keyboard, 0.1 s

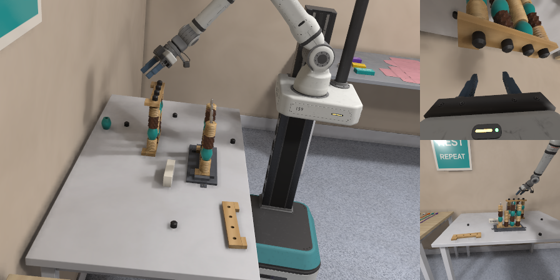R -175 629 1740, -67 66 -33, 42 -3 -91, 57. Base. Camera 916, 6 46 89, 99 -12 0

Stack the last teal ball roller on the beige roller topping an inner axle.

> a18 f11 w7 q1
